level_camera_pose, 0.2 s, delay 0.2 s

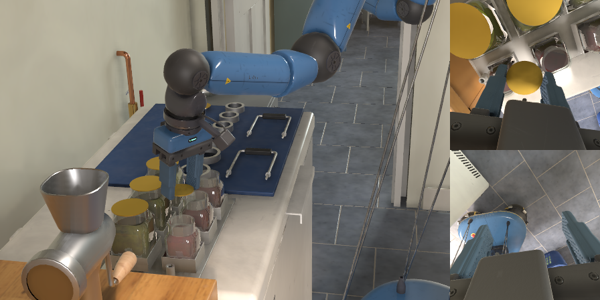R 319 592 2131, 0 100 0, 62 0 79, 94. L -105 541 1103, -12 98 13, 75 0 67, 47. Base. Camera 677, -2 40 92, 100 5 0
R580648783500600500562500579094 L474635526488598513575500567047 B500500500

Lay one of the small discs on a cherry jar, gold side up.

L474637514487598512568500573042
